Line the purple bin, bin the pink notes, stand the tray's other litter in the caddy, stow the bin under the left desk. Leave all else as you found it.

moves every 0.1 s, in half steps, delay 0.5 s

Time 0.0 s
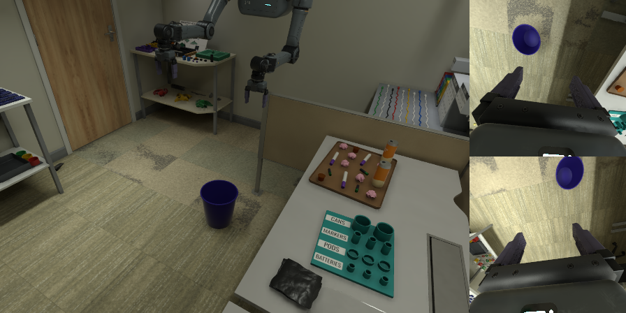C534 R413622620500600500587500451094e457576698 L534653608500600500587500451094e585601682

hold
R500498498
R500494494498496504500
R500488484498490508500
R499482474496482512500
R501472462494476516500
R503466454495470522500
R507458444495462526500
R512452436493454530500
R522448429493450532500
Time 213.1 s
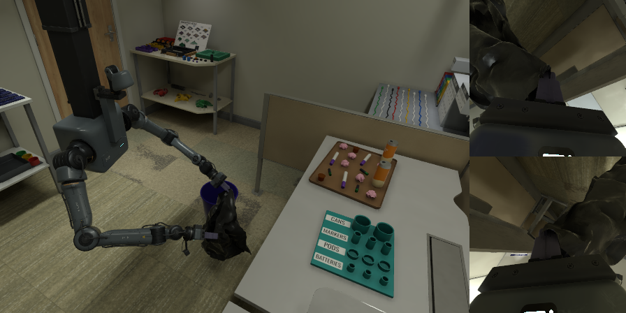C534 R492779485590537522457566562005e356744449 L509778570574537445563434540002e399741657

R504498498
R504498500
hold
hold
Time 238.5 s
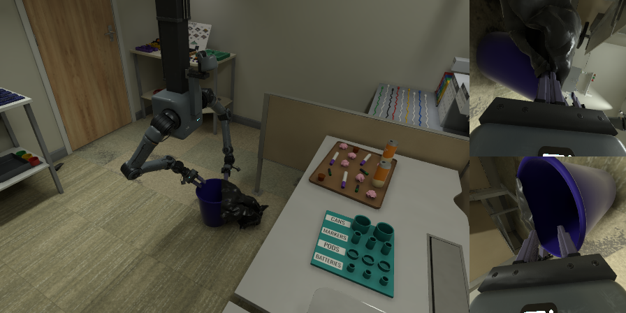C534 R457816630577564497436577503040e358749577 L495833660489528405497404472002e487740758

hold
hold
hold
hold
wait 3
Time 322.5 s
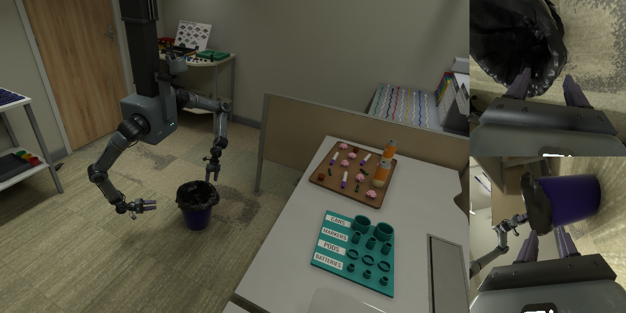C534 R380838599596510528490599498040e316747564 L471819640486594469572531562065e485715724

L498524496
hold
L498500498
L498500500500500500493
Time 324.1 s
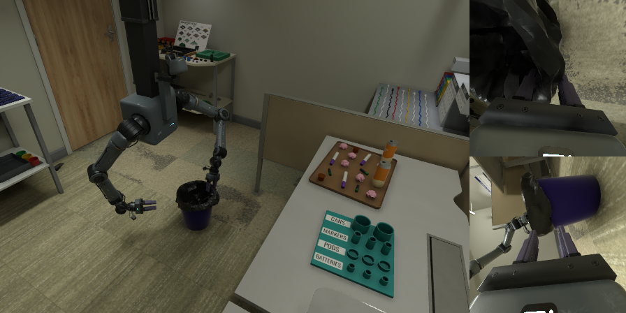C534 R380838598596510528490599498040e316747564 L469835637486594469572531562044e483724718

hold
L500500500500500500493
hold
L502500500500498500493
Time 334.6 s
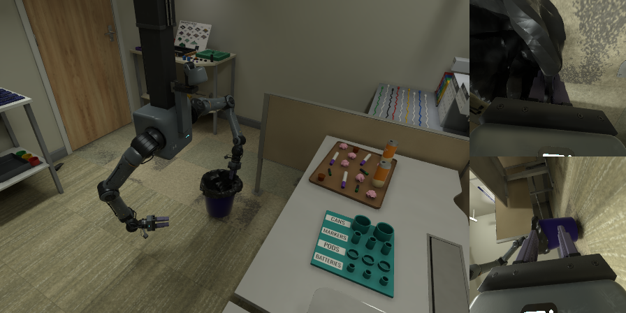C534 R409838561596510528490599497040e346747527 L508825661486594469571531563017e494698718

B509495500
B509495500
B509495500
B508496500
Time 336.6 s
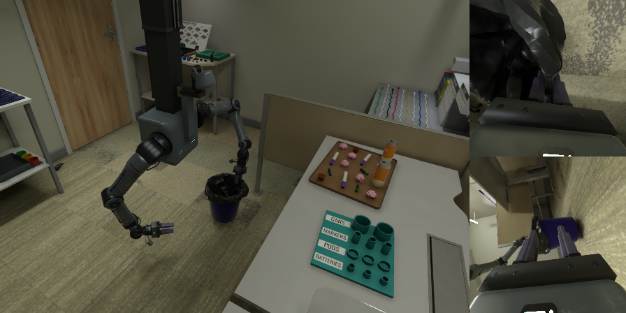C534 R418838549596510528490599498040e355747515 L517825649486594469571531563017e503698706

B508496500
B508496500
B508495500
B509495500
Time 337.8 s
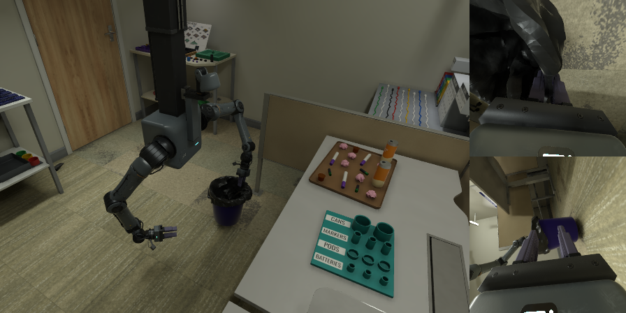C534 R425838541596510528490599497040e362747506 L524825641486594469571531563017e510698698

B505497500
B505498500
B504498500
hold
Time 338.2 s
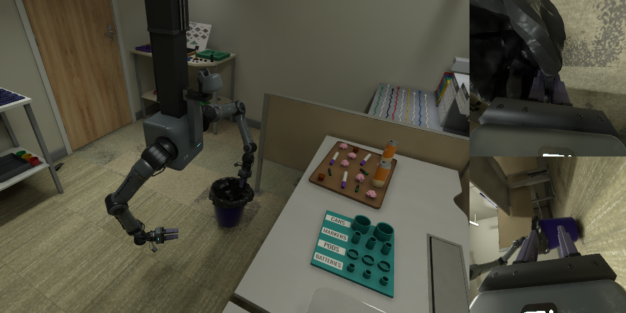C534 R428838538595510528490599497040e364747504 L526825638486594469571531563017e511698695

B501499500
hold
B502500500
B503500500
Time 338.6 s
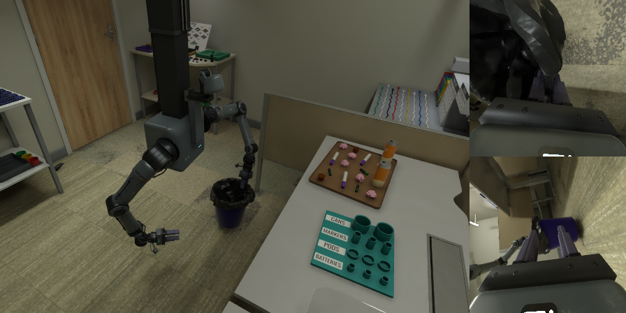C534 R429838536595510528490599497040e366747501 L528825636486594469571531563017e514698693

B504499501
B505499501
B507499501
B508499501
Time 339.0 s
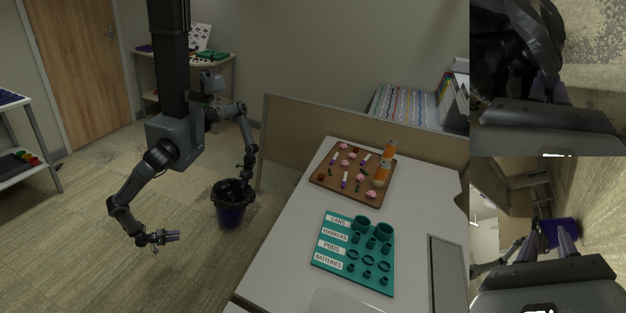C534 R430838535595510528490599497040e366747501 L529825635486594469571531563017e514698692

B509499502
B509499502
B510498502
B510498501
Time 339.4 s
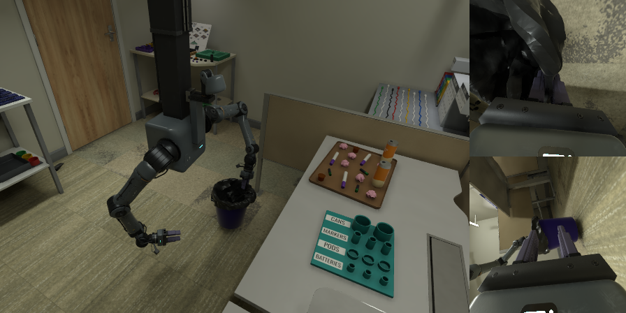C534 R432838534595510528490599497040e368747500 L530825634486594469571531563017e516698692

B510499501
B510499502
B510499502
B509499502
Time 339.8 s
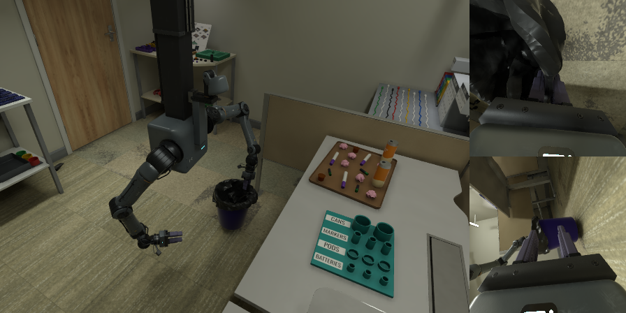C534 R435838532595510529490599497040e372747497 L534825633486594469571531563017e518698690

B508499501
B507499501
B506499501
B505499501
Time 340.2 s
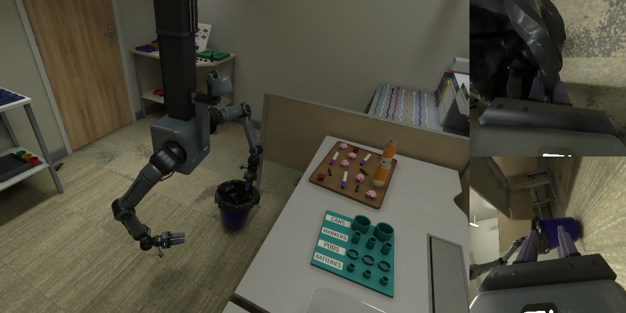C534 R439838530595510529490599497040e377747495 L537825631486594469570531564017e522698688

B503499501
B502500500
hold
B501500500
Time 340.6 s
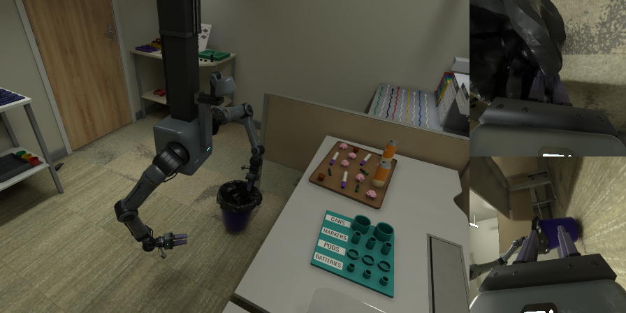C534 R443838528595510530490599497040e380747493 L540825630486594469570531564017e524698687

B502499501
B504499501
B506499501
B507499501
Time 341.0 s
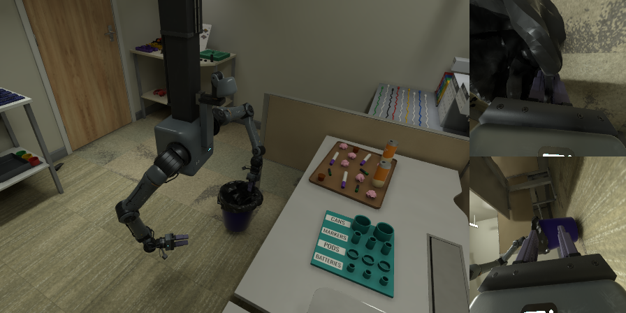C534 R444838528595510530490599497040e381747492 L541825629486594469570531564017e525698686

B508499501
B508499502
B509499502
B510499502
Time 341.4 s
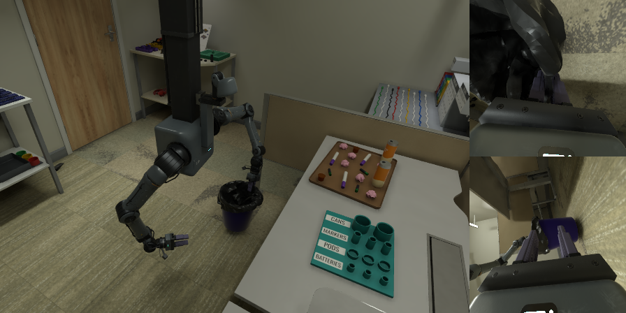C534 R444838527595510530490599497040e382747491 L541825629486594469570531564017e526698686

B510498501
B510498501
B510499502
B509499502
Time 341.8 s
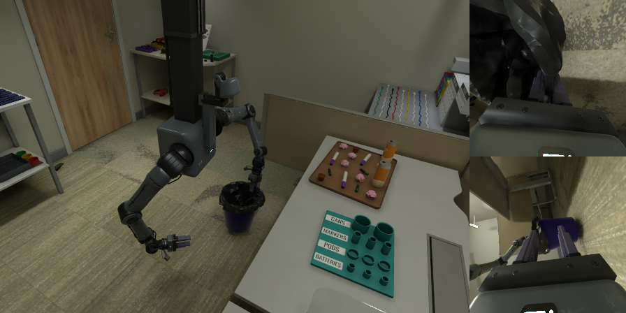C534 R448838525595510530490599497040e386747489 L545825628487594469570531565017e529698684

B509499502
B508499501
B507499501
B505499501
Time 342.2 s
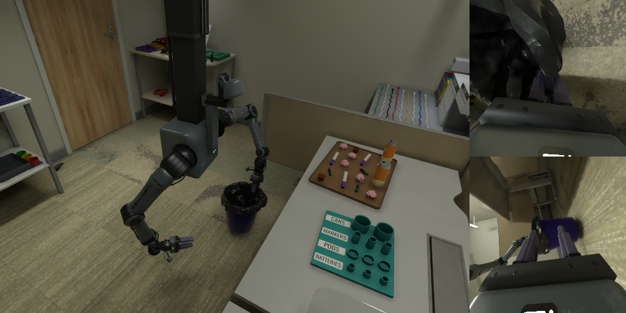C534 R452838523595510531490599497040e390747487 L548825626487594469569531565017e532698682

B504499501
B503500500
hold
B501500500
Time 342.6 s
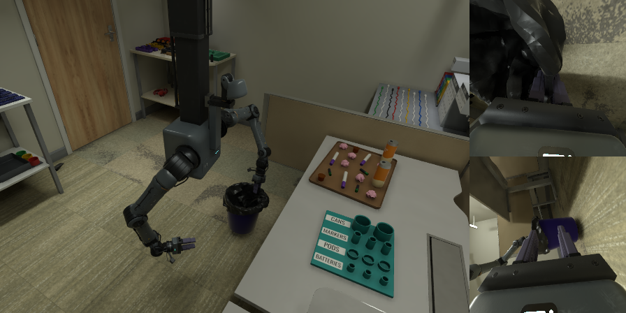C534 R456838521594510531490599497040e393747485 L551825625487594469569531565017e535698681

B502499501
B503499501
B504499501
B506499501
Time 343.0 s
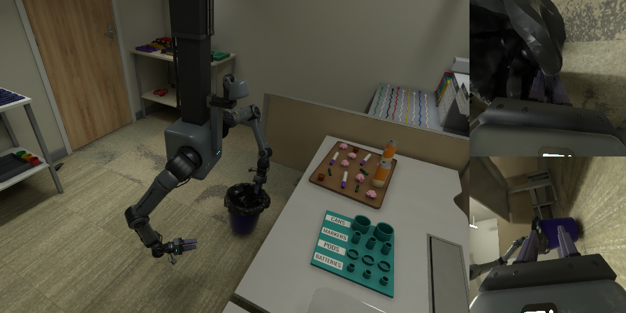C534 R457838520594510531490599497040e395747484 L553825624487594469569531565017e536698681

B508499501
B509499501
B509499502
B509499502
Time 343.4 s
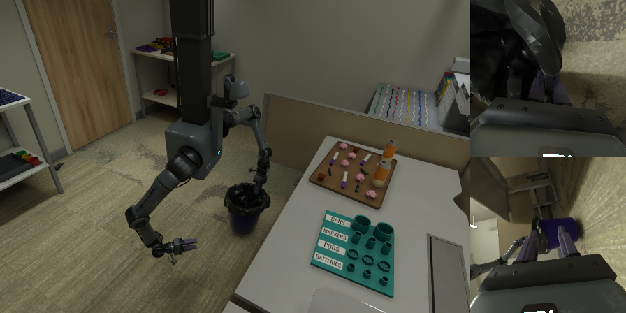C534 R458838520594510531490599497040e396747483 L553825623487594469569531565017e536698680

B510499502
B510499501
B510498501
B510498502
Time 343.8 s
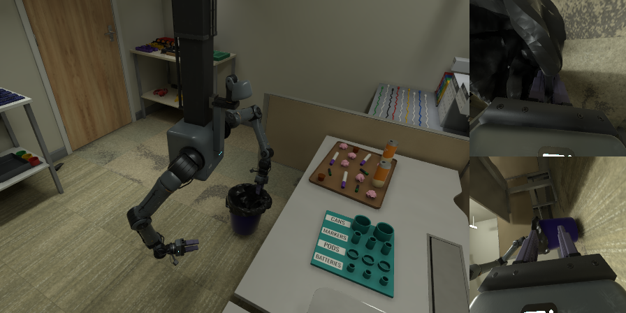C534 R461838518594510532490599497040e399747481 L556825622487594469569531566017e539698679

B509499502
B508499502
B507499501
B506499501
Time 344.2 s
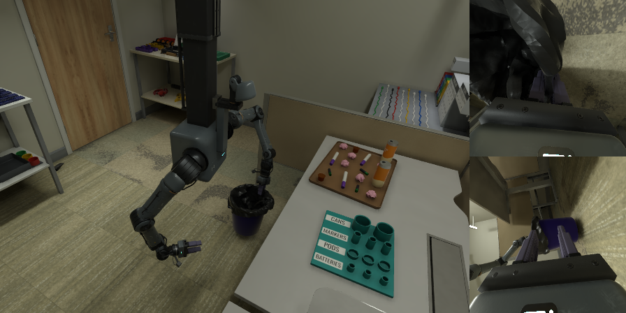C534 R465838516594510532490599497040e404747479 L559825621487594468568531566017e542698677

B505499501
B503500501
B502500500
hold
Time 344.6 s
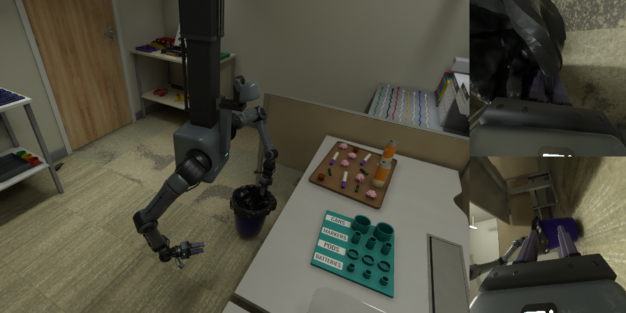C534 R469838514594510533490599497040e407747477 L563825619488594468568531566017e545698676

B501500500
B502500501
B504499501
B506499501
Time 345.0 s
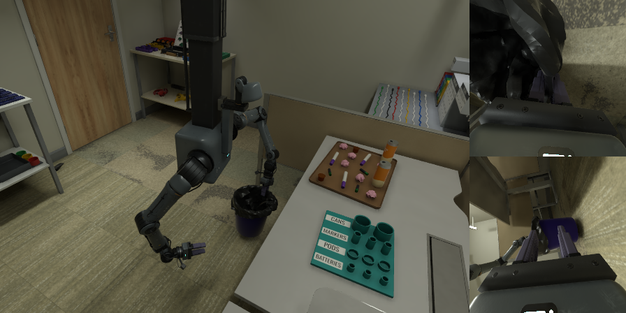C534 R471837513594510533490599497040e409747476 L564825618488594468568531567017e546698675

B507499501
B508499501
B509499501
B510499502
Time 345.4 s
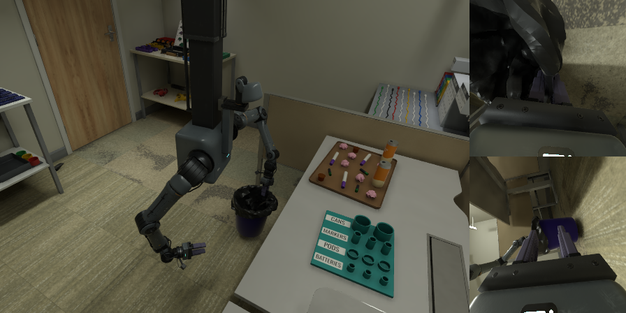C534 R471838514594510533490599497040e410747475 L564825619488594468568531567017e547698675

B510498502
B510498502
B510499502
B510499502
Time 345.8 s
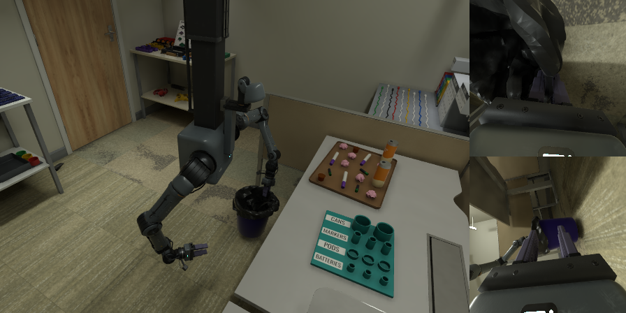C534 R474838512594510533490599497040e413747474 L567825617488594468567531567017e550698673

B509499501
B508499501
B508499501
B507499501
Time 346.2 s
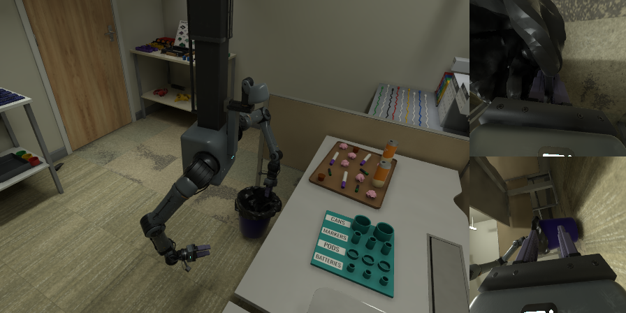C534 R479838510594510534490599497040e418747471 L571825616488594468567531567017e553698672

B505499501
B504499501
hold
B501500500
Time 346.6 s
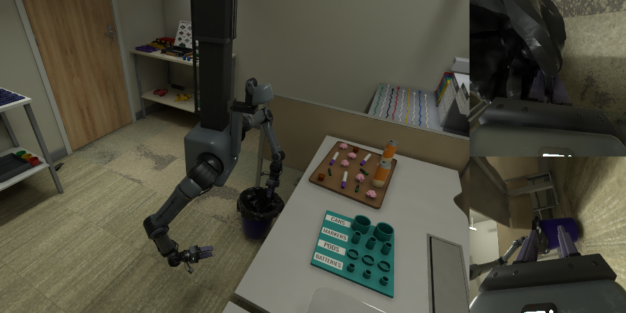C534 R482838508593510534490599497040e421747469 L574825614488594468567531568017e556698670

B501500500
B502500501
B504499501
B505499501
